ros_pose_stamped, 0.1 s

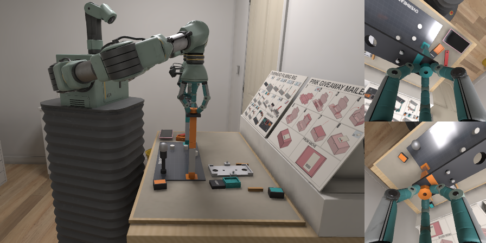R 503 -145 276, 0 0 -100, 72 70 -1, 23, tips 0 -20 147, 16 9 146, -17 10 146. L 391 196 277, -1 0 -100, -98 20 1, 22, tips 0 21 147, 16 -10 146, -16 -9 146. Base. Camera 712 -986 455, -28 93 -25, 96 29 1
right_pose: {position: {x: 0.5027, y: -0.1449, z: 0.2765}, orientation: {x: -0.390, y: -0.921, z: 0.002, w: 0.002}}
right_gripper: {position: 0.0230}
right_thumb: {thumb_x: 0.0000, thumb_y: -0.0200, thumb_z: 0.1468}
right_index: {index_x: 0.0164, index_y: 0.0090, index_z: 0.1461}
right_middle: {middle_x: -0.0170, middle_y: 0.0104, middle_z: 0.1461}
left_pose: {position: {x: 0.3914, y: 0.1959, z: 0.2767}, orientation: {x: 0.632, y: -0.775, z: -0.002, w: 0.005}}
left_gripper: {position: 0.0223}
left_thumb: {thumb_x: 0.0000, thumb_y: 0.0207, thumb_z: 0.1470}
left_index: {index_x: 0.0155, index_y: -0.0100, index_z: 0.1459}
left_middle: {middle_x: -0.0158, middle_y: -0.0092, middle_z: 0.1460}
base: {forward: 0.0000, left: 0.0000, turn_left: 0.000}

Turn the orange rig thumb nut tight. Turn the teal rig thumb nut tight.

right_pose: {position: {x: 0.5030, y: -0.1451, z: 0.2773}, orientation: {x: -0.412, y: -0.911, z: 0.002, w: 0.001}}
right_gripper: {position: 0.0084}
right_thumb: {thumb_x: 0.0000, thumb_y: -0.0084, thumb_z: 0.1413}
right_index: {index_x: 0.0029, index_y: 0.0026, index_z: 0.1396}
right_middle: {middle_x: -0.0069, middle_y: -0.0010, middle_z: 0.1396}
left_pose: {position: {x: 0.3909, y: 0.1955, z: 0.2773}, orientation: {x: 0.610, y: -0.793, z: -0.002, w: 0.006}}
left_gripper: {position: 0.0075}
left_thumb: {thumb_x: 0.0000, thumb_y: 0.0096, thumb_z: 0.1419}
left_index: {index_x: 0.0084, index_y: 0.0019, index_z: 0.1399}
left_middle: {middle_x: -0.0079, middle_y: -0.0032, middle_z: 0.1420}
base: {forward: -0.0001, left: 0.0000, turn_left: 0.000}
